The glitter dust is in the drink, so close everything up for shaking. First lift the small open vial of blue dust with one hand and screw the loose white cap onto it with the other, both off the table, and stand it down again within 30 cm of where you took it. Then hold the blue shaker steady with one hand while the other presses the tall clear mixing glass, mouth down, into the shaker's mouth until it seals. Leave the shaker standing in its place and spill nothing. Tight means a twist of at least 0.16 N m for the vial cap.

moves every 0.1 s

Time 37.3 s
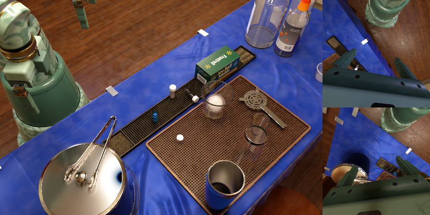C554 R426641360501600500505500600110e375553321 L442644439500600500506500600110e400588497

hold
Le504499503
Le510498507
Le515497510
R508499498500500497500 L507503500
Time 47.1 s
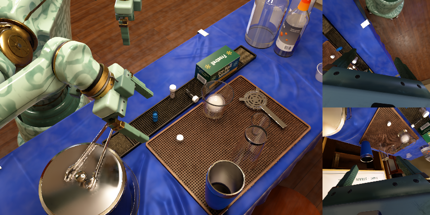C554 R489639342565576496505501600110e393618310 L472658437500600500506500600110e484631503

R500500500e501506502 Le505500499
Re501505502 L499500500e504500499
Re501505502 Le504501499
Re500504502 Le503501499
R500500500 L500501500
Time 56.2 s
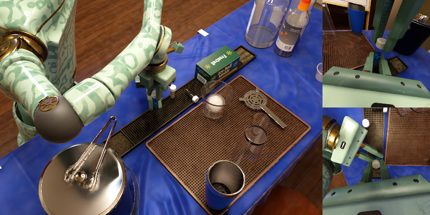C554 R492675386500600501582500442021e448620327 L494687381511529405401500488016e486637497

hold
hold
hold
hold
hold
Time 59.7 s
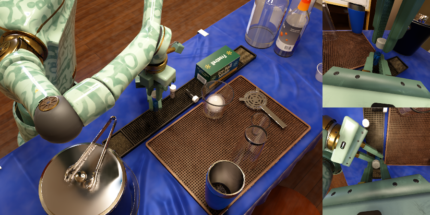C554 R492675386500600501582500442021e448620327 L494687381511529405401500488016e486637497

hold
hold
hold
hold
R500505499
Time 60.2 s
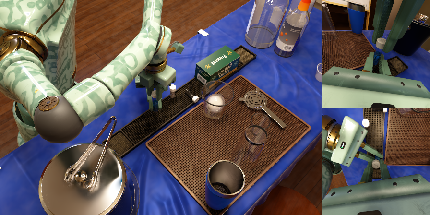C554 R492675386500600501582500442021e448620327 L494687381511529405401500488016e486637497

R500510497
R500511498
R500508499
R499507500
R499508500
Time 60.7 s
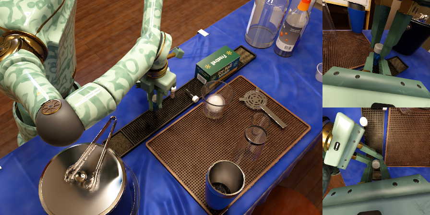C554 R492679385500600501582500442021e448622327 L494688381511530405401499488016e486636497

hold
R499505500499503500500
R499504500500522500500e501499501 L499494500499498500500
R499505500500543500500e500495501 L500495500499496500500
R499505500500554500500e498491502 L500495499499495500500e499493496
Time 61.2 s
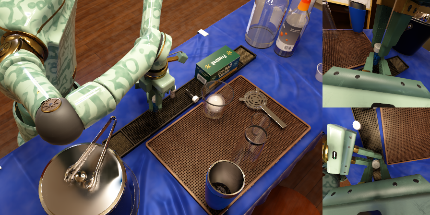C554 R493680385500600500561500421021e448621327 L494688381514530406401499486016e486635495

R499505501500556500500e498488503 L500495499499494499500e497488492
R499505501500556500500e498487504 L500495500499494499500
R499504501500556500500e498487504 L500495499499494500500
R499505501501556500500 L501495499499494500500
R499505501501556500500 L501496500499494500500
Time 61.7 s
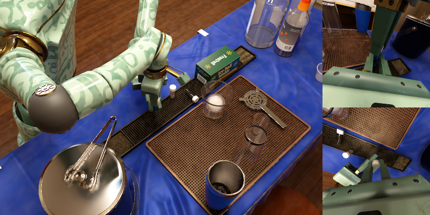C554 R493680385500600500468500405021e447613329 L494688381523530407403500476016e485630492

R498505501500557500500 L500495500499494500500
R498504501500557501500e498484508 L501495500499494500500
R498504501501557501500e499486509 L501495499499494499500
R499505501501556500500e498486508 L501496499500494499500
R499505501500556500500e499491505 L501496499500494500500
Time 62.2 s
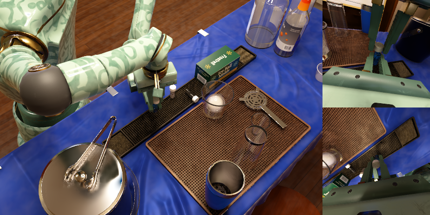C554 R493680385500600500403500476021e445604333 L494688381532530410406500466016e484628488

R498504502501557500500e501499502 L500495500499494500500
R499505501501557500500e500500500 L500496499499494499500
R499504500501557500500e501502500 L501495499499494499500
R499504501500556501500e502503499 L501495499500495499500
R499504501501557501500e501502499 L500496500500495500500
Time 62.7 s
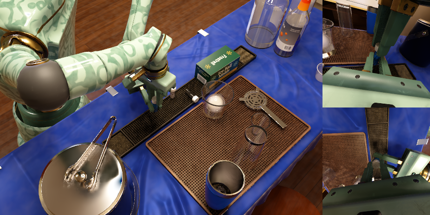C554 R493680385500600500428500569021e445603334 L495688382541530414410500457016e482627485

R499505501501556500500e501501500 L500496500499494499500
R499504501500557500500e501501500 L500496500499494499500e500504497
R499502501500556500500e501502500 L500500501500494500500e501508499
R499501501501556500500e500504498 L500499500500495500500e501508499
R499501501501556500500e500503498 L500499500500495500500e500506497
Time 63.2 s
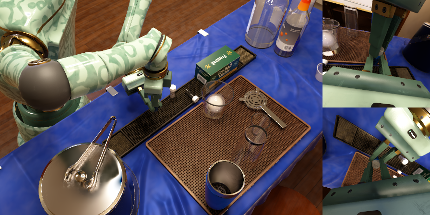C554 R493681385500600500519500598021e445603334 L495687382550529419415500448016e482629483

R499501501501556500500e500501500 L499499499500495500500e499504496
R499500501501556500500e500500501 L500499499500495500500e499506495
R499500502501555500500 L500499499500495500500e500508497
R499500502501556500500e498486510 L499499499500494500500e501511498
R500500502501552500500 L499499499500495500500
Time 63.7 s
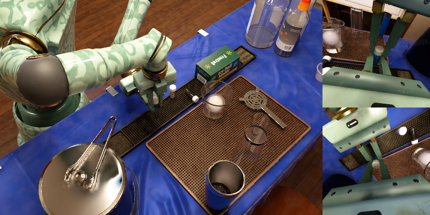C554 R492681384500600500593500537021e444600336 L495687382558529424421500439016e482632482

R500500502501534500500 L499499499500497500500
hold
R500500502501503499500
R500500502
hold
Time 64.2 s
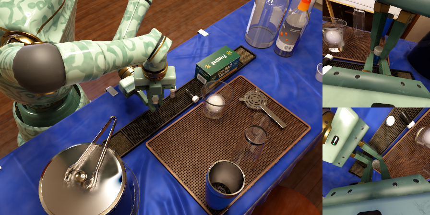C554 R492681384500600500600500508021e444597339 L495687382560529426422500437016e482633481

hold
hold
hold
hold
hold
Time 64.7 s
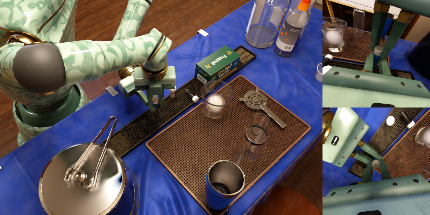C554 R492681384500600500600500508021e444597339 L495687382560529426422500437016e482633481

hold
hold
hold
R499500501
R499499500501500500513
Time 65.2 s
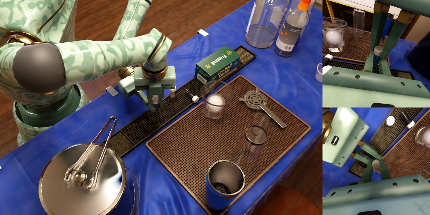C554 R492681384500600500600500507021e444597339 L495687382560529426422500437016e482633481

hold
hold
hold
R499499500500496500500
R499499500500480500500e501509492
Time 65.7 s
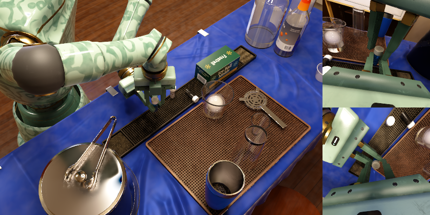C554 R492681384500600500600500509034e443597338 L495687382560529426422500437016e482633481

R499500500500462499500 Le501503502
R500500499500452499500
R499500500500450500500
R499499500500450500500e503517490
R499499500500450499500
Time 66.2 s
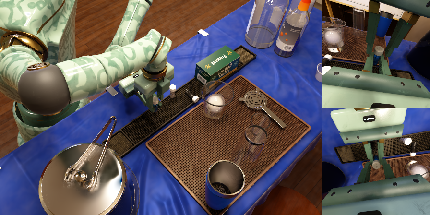C554 R492681384500600500562500578034e445605332 L495687382560529426422500437016e483634481

R500500500500450499500e503518491
R500500500499450500500
R500500500499450500500e503516493
R499499500500454499500
R499500500500470500500
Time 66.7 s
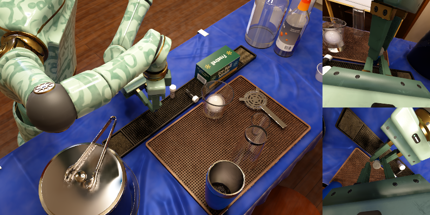C554 R492681384500600500479500598034e446614329 L495687382560529426422500437016e483634481

R499499500500488500500
hold
hold
hold
R500500501500501500466
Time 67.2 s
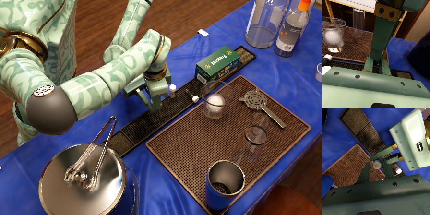C554 R492681384500600500469500595034e446614328 L495687382560529426422500437016e483634481

hold
R499500500500500500500
hold
R500499499500512500500
R500499500500533500500e499493503
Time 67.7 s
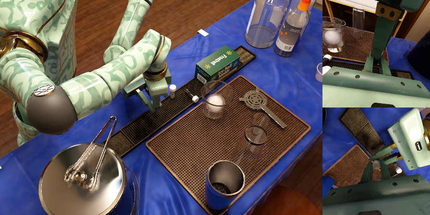C554 R492681384500600501475499597021e446614329 L495687381560530426422500437016e483634481

R500499500500549500500
R499499500500555500500
R499499500500556501500e496481508
R500499500500556501500
R500499500500555500500e497483509
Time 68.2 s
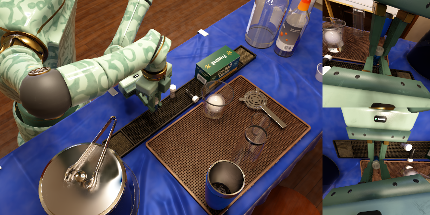C554 R492681384500600501564500577021e445605333 L495687381560530426422500437016e483634481

R500499500500555500500
R499499500500555500500e497482512
R500498500500555500500
R500498500500544500500
R500498500500523500500
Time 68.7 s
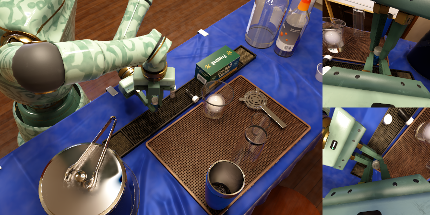C554 R492681384500600500600500494021e443596340 L495687381560530426422500437016e482634481

hold
hold
hold
hold
hold
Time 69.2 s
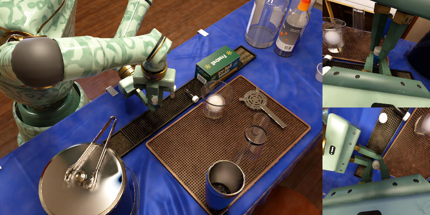C554 R492681384500600500599500488021e443595340 L495687381560530426422500437016e482634481

hold
hold
hold
hold
hold
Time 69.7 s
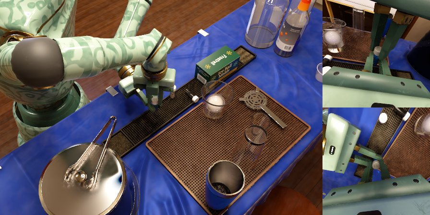C554 R492681384500600500599500488021e443595340 L495687381560530426422500437016e482634481

hold
hold
hold
hold
hold
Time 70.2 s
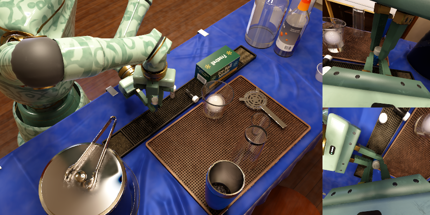C554 R492681384500600500599500488021e443595340 L495687381560530426422500437016e482634481

hold
hold
hold
hold
hold
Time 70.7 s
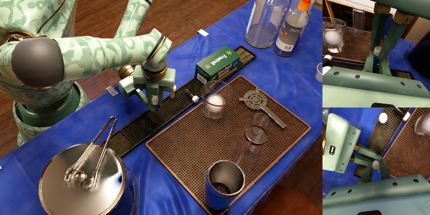C554 R492681384500600500599500488021e443595340 L495687381560530426422500437016e482634481

hold
hold
hold
hold
hold
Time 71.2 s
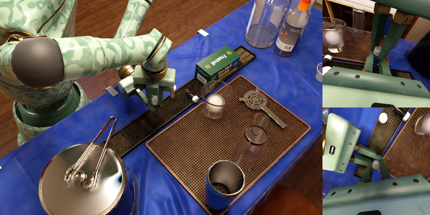C554 R492681384500600500599500488021e443595340 L495687381560530426422500437016e482634481

hold
hold
hold
hold
hold
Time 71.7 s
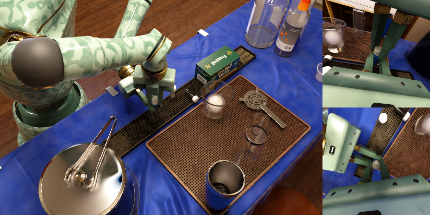C554 R492681384500600500599500488021e443595340 L495687381560530426422500437016e482634481

hold
hold
hold
hold
hold
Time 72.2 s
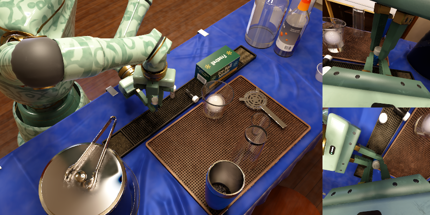C554 R492681384500600500599500488021e443595340 L495687381560530426422500437016e482634481

hold
hold
hold
hold
hold
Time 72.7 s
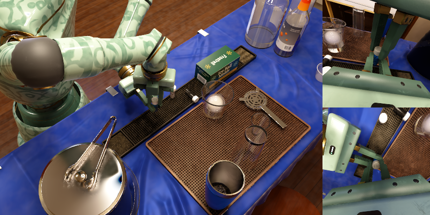C554 R492681384500600500599500488021e443595340 L495687381560530426422500437016e482634481

hold
hold
hold
hold
hold
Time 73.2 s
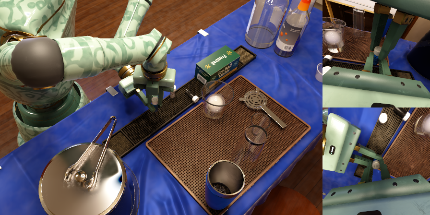C554 R492681384500600500599500488021e443595340 L495687381560530426422500437016e482634481

hold
hold
R499499500
R499500501501500500513
hold
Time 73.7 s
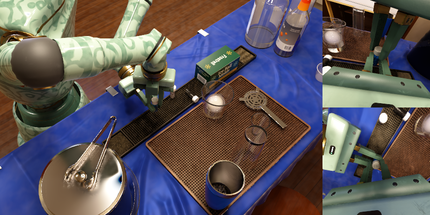C554 R492681384500600500599500488033e443595340 L495687382560530426422500437016e482634481

hold
hold
R499499500500496500500
R499499500500477499500e501510492
R499500500500457499500
